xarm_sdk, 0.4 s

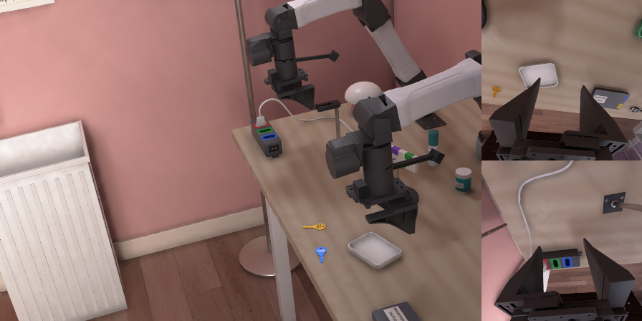R 399 -298 127, -5 -3 -100, -5 100 -3, 75. L 400 298 113, -4 2 -100, 1 100 2, 74. Camera 909 1376 964, -15 -85 -50, -96 25 -13
right.set_servo_cartesian([399.3, -297.6, 127.1, -178.5, -2.7, -177.5])
right.set_gripper_position(850)
left.set_servo_cartesian([399.6, 298.1, 112.8, 178.9, -2.2, 179.2])
left.set_gripper_position(834)

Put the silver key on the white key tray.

left.set_servo_cartesian([402.5, 266.5, 115.4, 181.1, -3.4, 181.7])
left.set_gripper_position(653)
